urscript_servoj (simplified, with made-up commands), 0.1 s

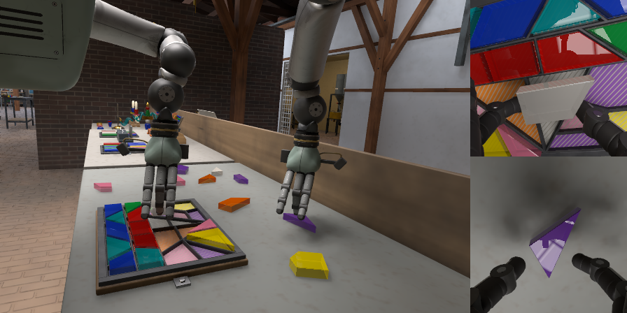R joints 94 5 -125 68 -60 17 -57, 596 -69 48, -3 -2 -100, -84 -55 4, 48, tips 0 -34 145, 23 95 135, 0 32 146, -23 102 129. L joints 85 20 -110 131 -70 -16 83, 284 42 62, -7 -10 -99, 41 91 -12, 53, tips 0 36 145, 23 -84 143, 0 -34 146, -23 -80 144. Torso joints 847. Base. Camera 69 -568 298, 54 82 -19, 84 -54 5
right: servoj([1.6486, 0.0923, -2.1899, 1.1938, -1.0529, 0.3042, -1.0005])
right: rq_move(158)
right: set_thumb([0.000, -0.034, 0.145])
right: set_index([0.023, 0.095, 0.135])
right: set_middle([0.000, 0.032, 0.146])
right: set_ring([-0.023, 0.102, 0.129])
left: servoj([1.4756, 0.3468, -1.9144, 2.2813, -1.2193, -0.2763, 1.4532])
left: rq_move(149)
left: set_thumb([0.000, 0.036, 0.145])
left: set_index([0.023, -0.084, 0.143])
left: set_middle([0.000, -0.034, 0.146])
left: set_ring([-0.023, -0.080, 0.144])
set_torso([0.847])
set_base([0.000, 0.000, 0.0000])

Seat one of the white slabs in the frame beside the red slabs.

right: rq_move(157)
right: set_index([0.023, 0.100, 0.131])
right: set_ring([-0.023, 0.102, 0.130])
left: servoj([1.4699, 0.3389, -1.9202, 2.2707, -1.2223, -0.2799, 1.4524])
left: rq_move(179)
left: set_thumb([0.000, 0.025, 0.143])
left: set_index([0.023, -0.088, 0.140])
left: set_middle([0.000, -0.018, 0.143])
left: set_ring([-0.023, -0.081, 0.144])
set_base([0.000, 0.000, -0.0001])
